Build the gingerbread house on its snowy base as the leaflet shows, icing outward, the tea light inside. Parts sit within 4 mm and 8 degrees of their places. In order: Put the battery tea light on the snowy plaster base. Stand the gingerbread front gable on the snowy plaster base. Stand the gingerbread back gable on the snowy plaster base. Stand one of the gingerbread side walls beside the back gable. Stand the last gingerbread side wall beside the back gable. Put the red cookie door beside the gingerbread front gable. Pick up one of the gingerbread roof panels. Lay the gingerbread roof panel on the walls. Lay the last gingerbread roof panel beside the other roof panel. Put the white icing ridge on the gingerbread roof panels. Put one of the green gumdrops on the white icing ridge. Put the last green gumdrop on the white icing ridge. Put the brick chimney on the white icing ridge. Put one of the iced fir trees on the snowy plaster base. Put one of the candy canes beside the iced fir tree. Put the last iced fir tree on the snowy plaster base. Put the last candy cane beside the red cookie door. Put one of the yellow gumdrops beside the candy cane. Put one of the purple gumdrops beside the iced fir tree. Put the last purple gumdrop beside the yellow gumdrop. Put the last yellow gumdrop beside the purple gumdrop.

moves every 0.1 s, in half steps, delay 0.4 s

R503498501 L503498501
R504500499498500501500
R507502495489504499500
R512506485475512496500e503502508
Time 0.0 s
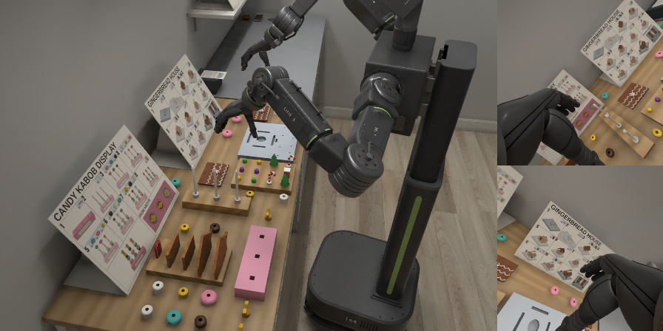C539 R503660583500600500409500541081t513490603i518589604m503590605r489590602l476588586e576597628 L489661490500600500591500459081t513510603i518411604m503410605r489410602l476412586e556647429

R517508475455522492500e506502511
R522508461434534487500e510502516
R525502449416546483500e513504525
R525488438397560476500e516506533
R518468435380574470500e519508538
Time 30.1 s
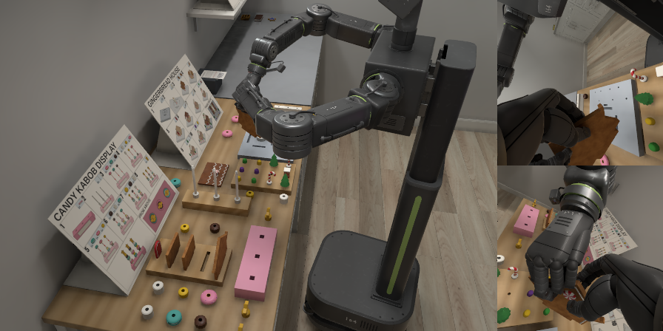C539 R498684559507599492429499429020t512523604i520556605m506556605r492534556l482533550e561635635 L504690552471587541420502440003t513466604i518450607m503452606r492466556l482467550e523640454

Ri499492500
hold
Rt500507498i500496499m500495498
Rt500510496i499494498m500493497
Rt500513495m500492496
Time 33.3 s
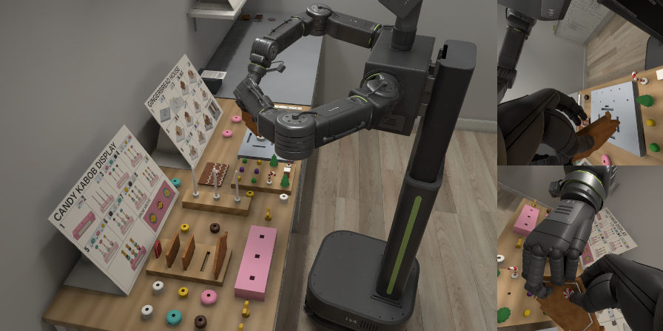C539 R498684559507599492429499429002t514534604i517550606m502547606r492534556l482533550e561635635 L505687550471587541420502440024t513479604i520442605m505443605r492466556l482467550e524640453

L463508392497438478500
L452518379498428475500
L446528375497424473500
L442530376497422473500
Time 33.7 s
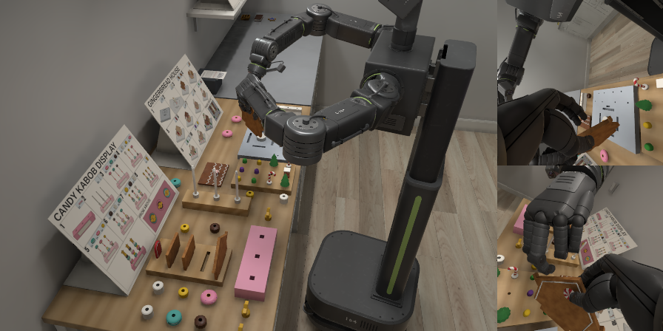C539 R498684559507599492429499429002t514534604i517550606m502547606r492534556l482533550e561635635 L505681543470588537426504433024t513479604i520442605m505443605r492466556l482467550e529639447

L442534376497422473500
L440536375495422474500
L438538375495422474500
L438538375495422474500e534512488
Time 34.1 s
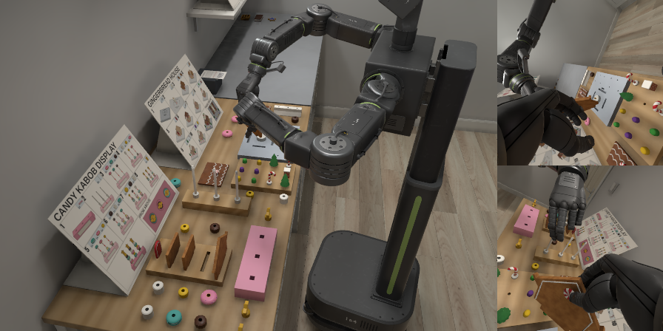C539 R498684559506599492429499429002t514534604i517550606m502547606r492534556l482533550e561635635 L496685522471593524461512409024t513479604i520442605m505443605r492466556l482467550e543644436

Re499496496 L436540376497422473500e521512495
L436540376497422473500
L437540380495424474500
L443540389496430476500
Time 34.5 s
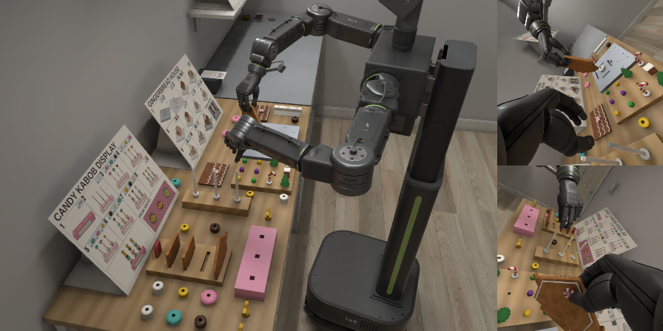C539 R498684559506599492429499429002t514534604i517550606m502547606r492534556l482533550e561635635 L485692500479597511508513401024t513479604i520442605m505443605r492466556l482467550e554647430

L452532411496442482500
R503500503 L465522434497458486500
R511504513498510501500 L481512464497476492500
R522512528496522501500 L493504486
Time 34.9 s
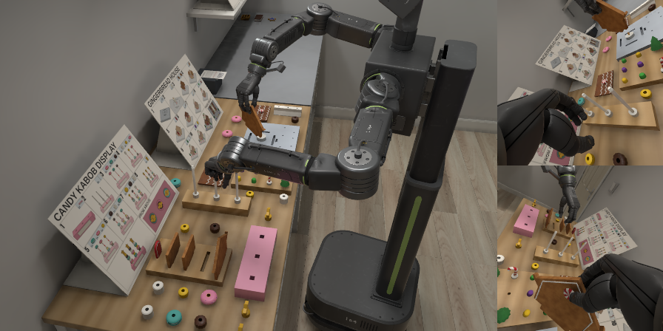C539 R498684559506599492429499429002t514534604i517550606m502547606r492534556l482533550e561634635 L475699479493600503553506415024t513479604i520442605m505443605r492466556l482467550e557648429

R537524553492540501500 L499498498498496501500
R551534573489554499500 L503496501
R560544587487566498500
R566550594487572498500
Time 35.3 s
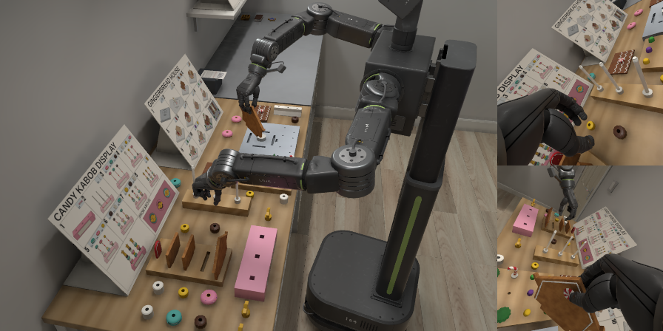C539 R499685560506599491427499432002t514534604i517550606m502547606r492534556l482533550e562634636 L469703468501600501571500430024t513479604i520442605m505443605r492466556l482467550e555647430

R567554595485574499500
R567558595485576499500
R563564590487572498500e567568559
R555570580489564498500e557566544 Le499504503
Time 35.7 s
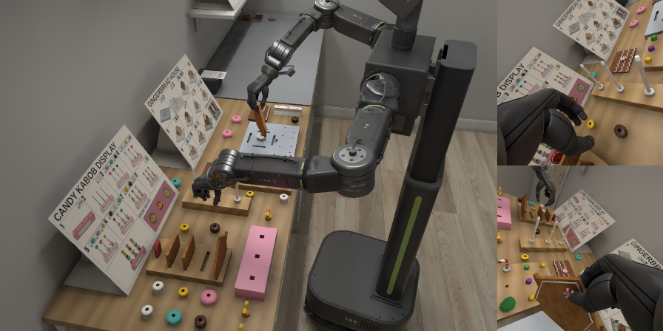C539 R507691572502599484409495458002t514534604i517550606m502547606r492534556l482533550e570632646 L469703467500600500572500431024t513479604i520442605m505443605r492466556l482467550e555647430

R538568555493544498500e536558524
R521558529496524499500e515544507
R510536509
hold
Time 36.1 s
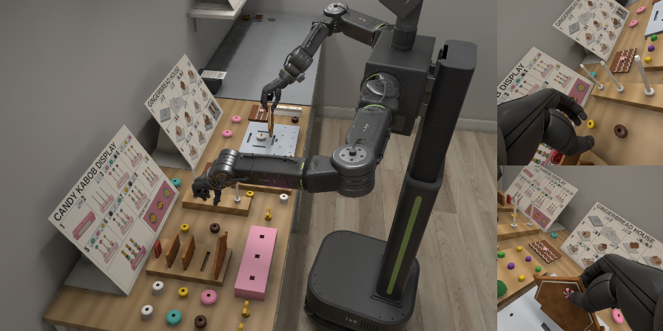C539 R518701588494597476400494501002t514534604i517550606m502547606r492534556l482533550e583641659 L469703467500600500572500431024t513479604i520442605m505443605r492466556l482467550e554648430

R503504501
R503500501
hold
hold
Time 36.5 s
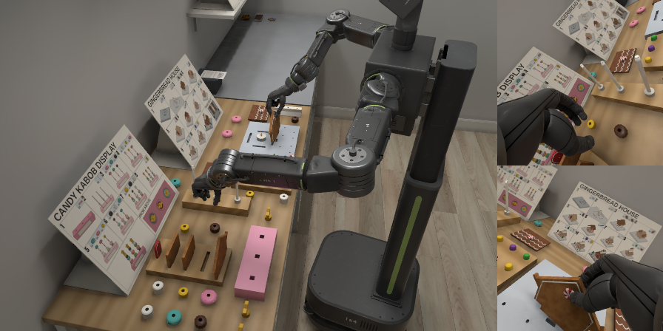C539 R521710593490596474401494516002t514534604i517550606m502547606r492534556l482533550e588649662 L469703467500600500572500431024t513479604i520442605m505443605r492466556l482467550e554648430

R504500501500494506500
R505500502498488513500
R508500504498482520500
R508502504499482522500
R507506502499486515500
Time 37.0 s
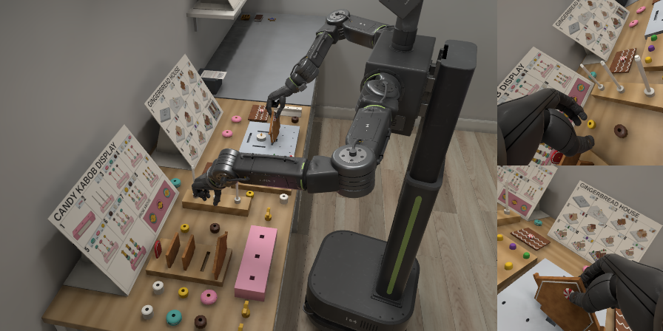C539 R521711593490596475401494516002t514534604i517550606m502547606r492534556l482533550e588650662 L469703467500600500572500431024t513479604i520442605m505443605r492466556l482467550e555648430

R503510501
R503512501
R501512502
R503510501
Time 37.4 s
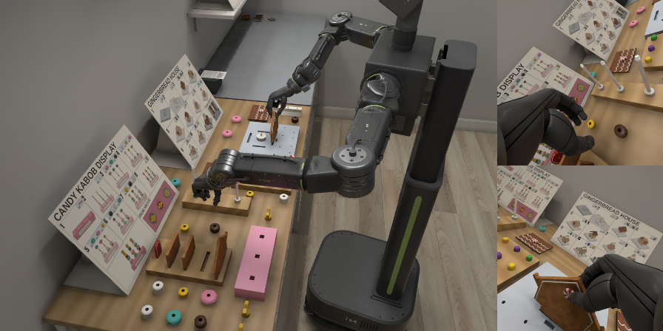C539 R521711593484595473401485507002t514534604i517550606m502547605r492534556l482533550e592652664 L469703467500600500572500431024t513479604i520442605m505443605r492466556l482467550e555648430

R503508501
R504508501
R503508501
R503510501
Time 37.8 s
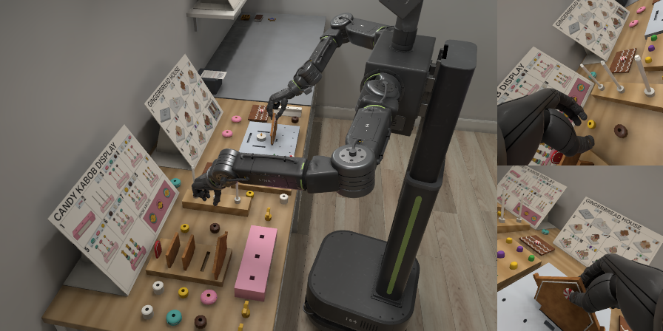C539 R521713593482594472402482504002t514534604i517550606m502547605r492534556l482533550e593654665 L469703467500600500572500431024t513479604i520442605m505443605r492466556l482467550e554648430

R503498501t497501500m501499500
Rt496501500m502499499
Rt495501500m502498499
Rt496505499m502497499
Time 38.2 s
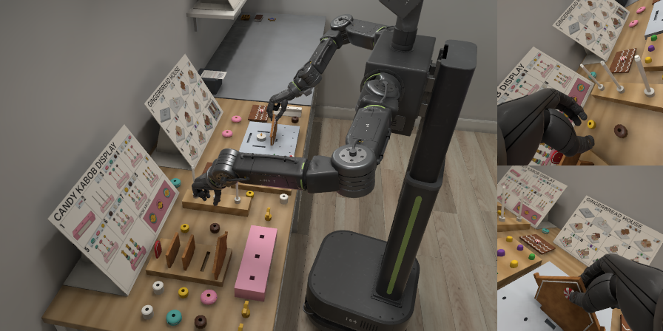C539 R521714593481594472402482504002t514534604i517551607m502547605r492534556l482533550e593655665 L469703467500600500572500431024t513479604i520442605m505443605r492466556l482467550e554648430

Rt496509497m501497499
Rt498513496m499497499
hold
R503494501
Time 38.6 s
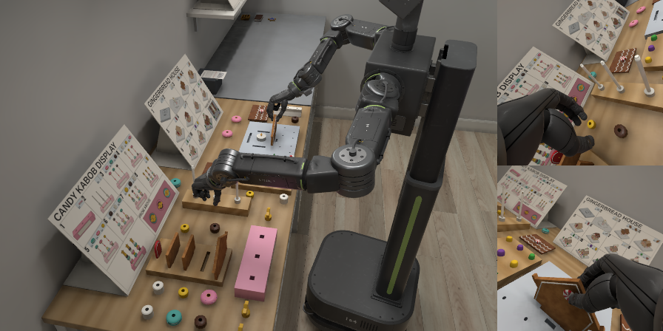C539 R521714593482594472402482504005t513531605i517549606m504547605r492534556l482533550e593656665 L469703467500600500572500431024t513479604i520442605m505443605r492466556l482467550e554648430

R502488499
hold
Rt499504498m500498499
R503498501t500506497m499496498
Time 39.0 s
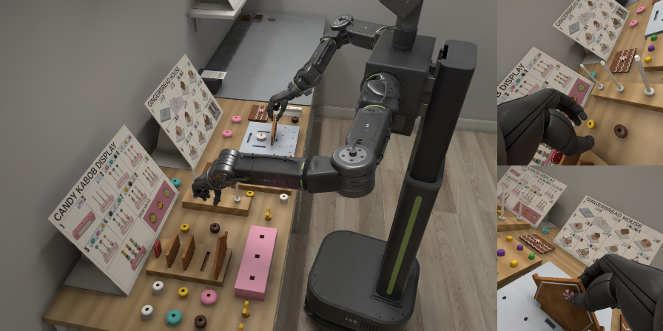C539 R522714593482594472402482505004t512532605i517549606m504547606r492534556l482533550e593656665 L469703467500600500572500431024t513479604i520442605m505443605r492466556l482467550e554648430

Rt501509495m499494497
Rt503513493m500493496
R503496501t504516493m501492496
R503488501499508498500t505519493m502491496
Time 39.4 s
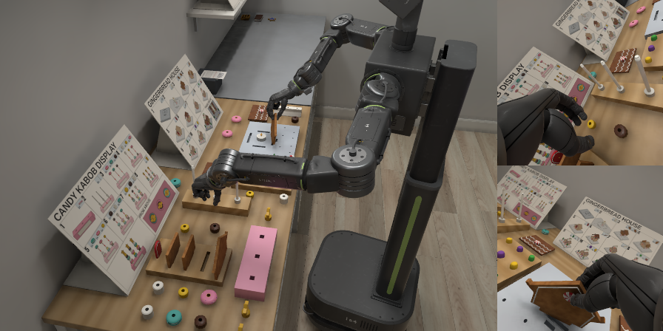C539 R521713593482594472402482504004t510531605i517548606m504549606r492534556l482533550e593655665 L469703467500600500572500431024t513479604i520442605m505443605r492466556l482467550e554648430

R502478499501518496500
R499470498502532489500
R499470496504542486500
R499488496502538487500
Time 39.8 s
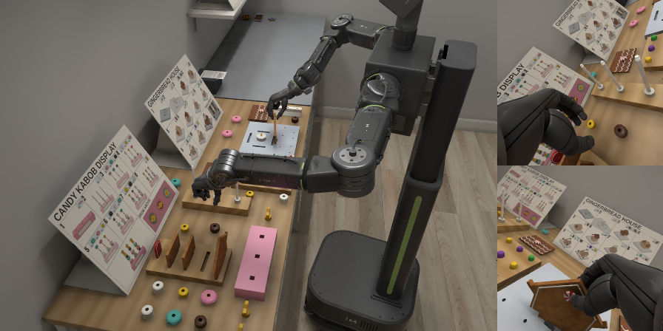C539 R521713593482594472402482505003t511532603i517548606m503547605r492534556l482533550e593655665 L469703467500600500572500431024t513479604i520442605m505443605r492466556l482467550e554648430

R499510496502526493500e468504479
R502518499
hold
hold
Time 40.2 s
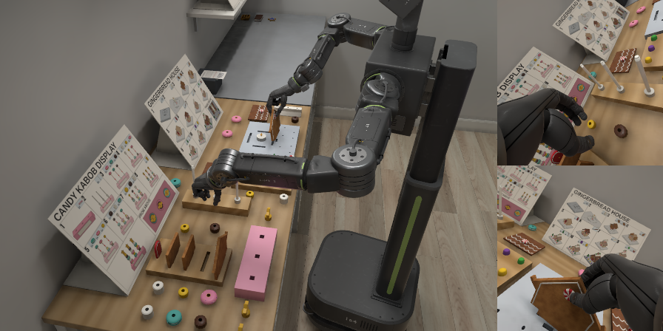C539 R521708593483596477403488523003t513534604i518550606m504548605r492534556l482533550e589653663 L469703467500600500572500431024t513479604i520442605m505443605r492466556l482467550e554648430

R503498501500500500500
R502498499
hold
hold
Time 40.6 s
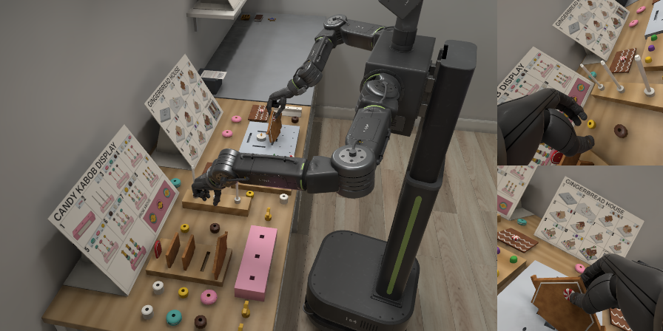C539 R521711592483596478405490531003t513534604i518550606m504548605r492534556l482533550e585654661 L469703467500600500572500431024t513479604i520442605m505443605r492466556l482467550e555648430

R503492501499494504500
R505486502499486511500
R508484504499472522500
R510488505499462528500
R508504506500466523500
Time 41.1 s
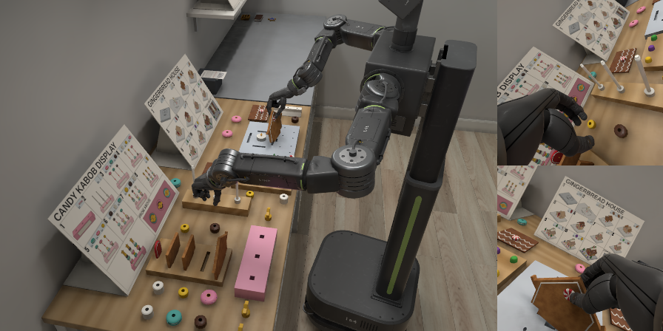C539 R521711592483596479405490531003t513534604i518550606m504548605r492534556l482533550e585654660 L469703467500600500572500431024t513479604i520442605m505443605r492466556l482467550e555648430

R506518504499478515500
R505518502
R503510501
hold
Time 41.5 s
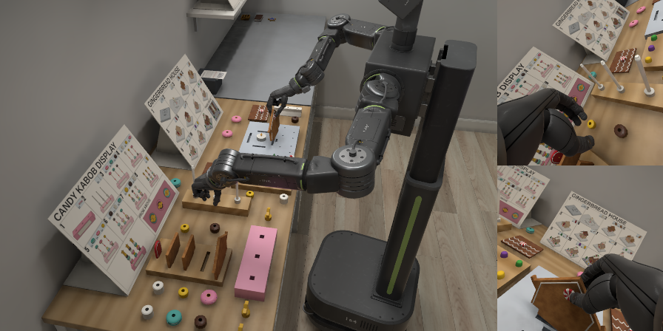C539 R521708592477594476403481518003t513534604i518550606m504548605r492534556l482533550e591654664 L469703467500600500572500431024t513479604i520442605m505443605r492466556l482467550e555648430

R503500501501500502500
hold
hold
hold
